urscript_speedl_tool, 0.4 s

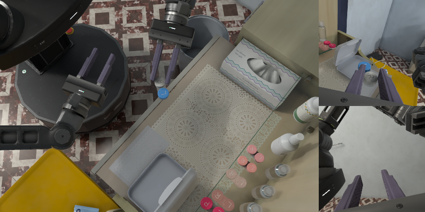R -166 765 423, 37 0 93, 93 0 -37, 42. L 1 716 330, -25 38 -89, -96 0 27, 29. Camera 961, 0 94 33, 100 0 0

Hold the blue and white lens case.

speedl(in_tool([0.000, 0.000, 0.000, 0.00, 0.00, 0.00]), a=5) # right
rq_move(158) # right
speedl(in_tool([-0.032, 0.235, -0.122, -0.73, -0.01, 0.31]), a=5) # left
rq_move(194) # left
